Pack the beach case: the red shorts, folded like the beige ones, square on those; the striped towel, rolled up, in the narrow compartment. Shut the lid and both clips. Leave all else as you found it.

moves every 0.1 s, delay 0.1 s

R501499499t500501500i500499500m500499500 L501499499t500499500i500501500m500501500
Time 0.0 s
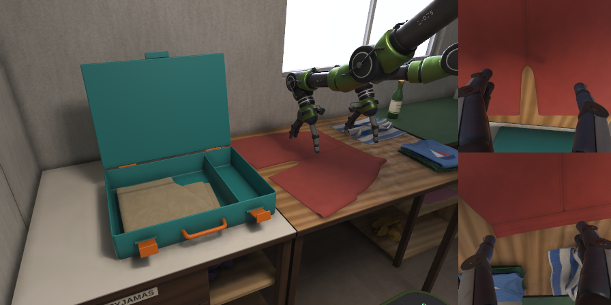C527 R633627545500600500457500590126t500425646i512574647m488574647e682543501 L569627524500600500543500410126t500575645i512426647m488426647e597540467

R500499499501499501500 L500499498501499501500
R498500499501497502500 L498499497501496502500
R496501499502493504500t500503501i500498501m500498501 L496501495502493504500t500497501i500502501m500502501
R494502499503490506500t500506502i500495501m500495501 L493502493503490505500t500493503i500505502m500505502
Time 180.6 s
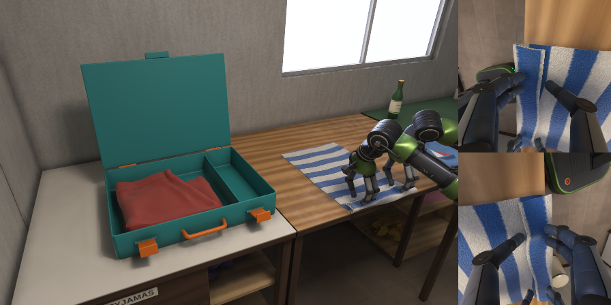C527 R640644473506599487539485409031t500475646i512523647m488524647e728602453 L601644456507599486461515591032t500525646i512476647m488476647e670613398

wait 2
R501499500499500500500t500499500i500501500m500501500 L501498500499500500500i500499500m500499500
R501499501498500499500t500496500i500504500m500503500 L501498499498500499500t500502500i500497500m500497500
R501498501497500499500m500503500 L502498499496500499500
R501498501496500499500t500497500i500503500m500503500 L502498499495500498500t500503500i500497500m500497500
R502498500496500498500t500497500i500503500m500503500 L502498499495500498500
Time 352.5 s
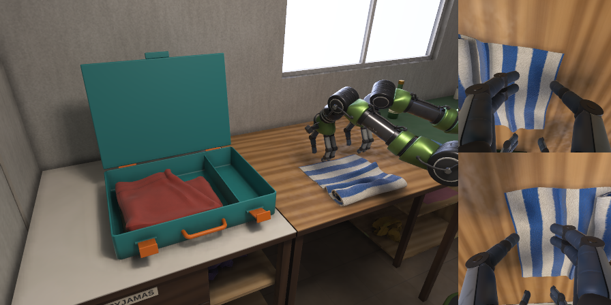C527 R619631522500600500540500408048t500467645i512532647m488532647e707591480 L580631505500600500460500592048t500533645i512468647m488467647e646599430

R503517511t500502500i500498500m500498500 L503517514t500498500i500502500m500503500
R503518511t500504499i500496499m500496499 L503518513499500500500t500495499i500504499m500504499
R502517509499500500500t500500501i500499500m500499500 L502517511499500500500t500499500i500501500m500501500
R502518506t500503500i500498500m500498500 L501518508t500496500i500503500m500503500
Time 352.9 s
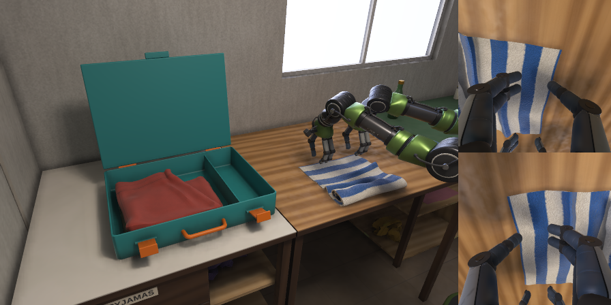C527 R620636525500600499540499408040t500471645i512528646m488528646e708591481 L581636510500600499460501592040t500529645i512472646m488472646e646597433

R501519505t500499501i500500501m500500501 L501519505t500501501i500500501m500500501
R501519503 L501519503
R501517502t500499500 L501517502500500500500
R501514501500500500500 L501514501
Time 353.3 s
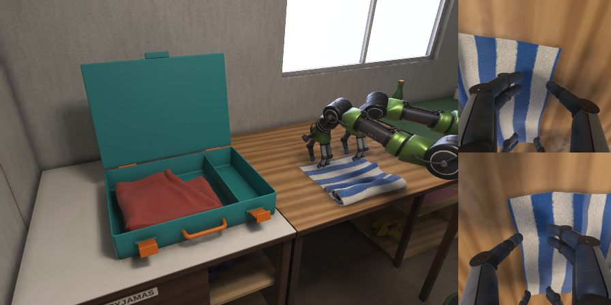C527 R620643527501600498540498408038t500472646i512527647m488527647e708591483 L581643512501600498460502592038t500528645i512473647m488473647e646596434

R501510500 L501511500
R501505500 Lm500501500
hold
hold
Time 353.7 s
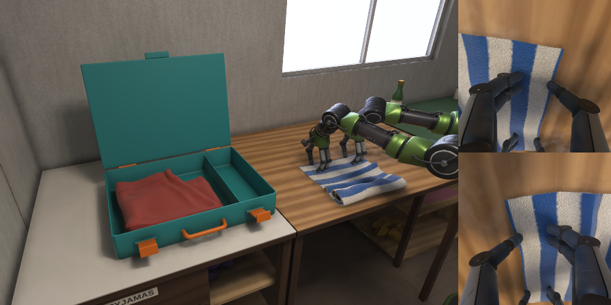C527 R619647528501600498540498408038t500472645i512528647m488528647e707590483 L580647513501600498460502592039t500528645i512472647m488472647e646596434

R501502500
Rt500499501i500499500 L501501500
Li500501499
Rt500502501i500497500m500497500
Rt500507498i500493498m500493498 Lt500492498i500506498m500506498
Rt500515495i500487497m500487497 Lt500485496i500511498m500512497
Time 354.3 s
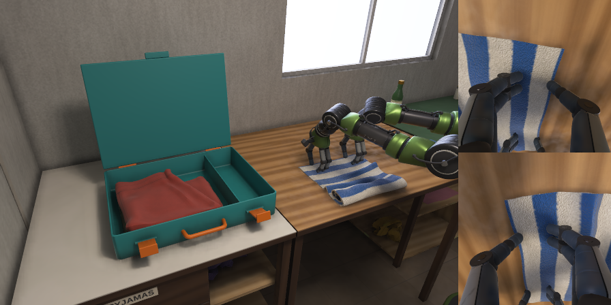C527 R619647528501600498540498408037t500473646i512527647m488527647e707590483 L580647513501600498460502592038t500528645i512473646m488473647e646596434

Rt500517494i500487496m500486496 Lt500480493i500516496m500516495
Lt500482493i500515496m500515496
Rt500504500i500496500m500495500 Lt500491497i500510498m500510498
Rt500499502 Lt500499502i500503501m500503501
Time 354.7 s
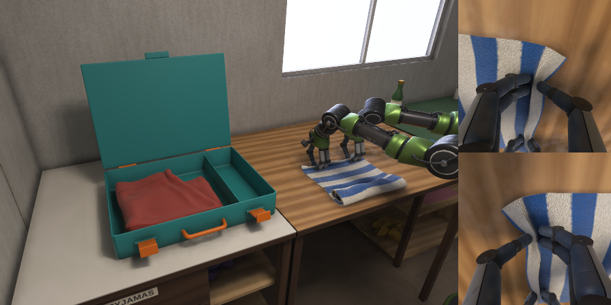C527 R619648528501600498540498408007t500489640i512514643m488513643e707590483 L580648513501600498460502592004t500509639i512488643m488488643e646596434

Rt500497503i500501502m500501502 Lt500503504i500499502m500500502
Rt500499502i500499501m500499501 Lt500503503m500499502
Rt500499501m500500501 Lt500503502i500499501
Rt500501500i500498500m500498500 Li500499501
Rt500506498i500495499m500495498 Lt500502501
Rt500508497i500493498m500493498 Lt500499500i500501500m500501500
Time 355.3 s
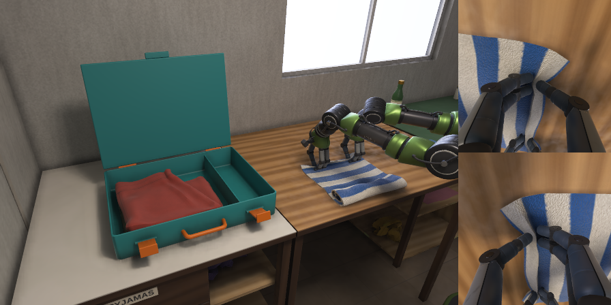C527 R619648528501600498540498408006t500489643i512512645m488512645e707590483 L580648513501600498460502592005t500511643i512489645m488489645e646596434

Rt500514493i500488495m500488495 Lt500492497i500506498m500506498
Rt500514493i500488495m500488495 Lt500485493i500512495m500512495
Rt500513494i500490496m500489496 Lt500487494i500511496m500511496
Rt500513494i500490496 Lt500487494i500511496m500511496
Rt500515493i500488495m500488495 Lt500486493i500512495m500512495
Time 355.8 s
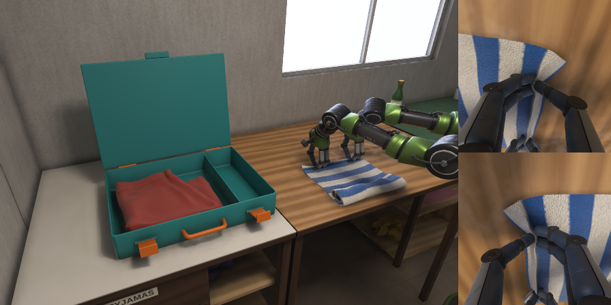C527 R619648528501600498540498408000t500492642i512508644m488508644e707590483 L580648513501600498460502592000t500507642i512493644m488492644e646596434

Rm500487494 Lt500485492i500512495m500513494
Li500513495
Rt500515492i500487495
Lt500484492m500513494
hold
Rt500516492
Li500513494m500514494
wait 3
R502496499 L501496499
R502492499 L501492499
R502487499501500500500 L502487497501500500500
R502482498m500486494 L503482496
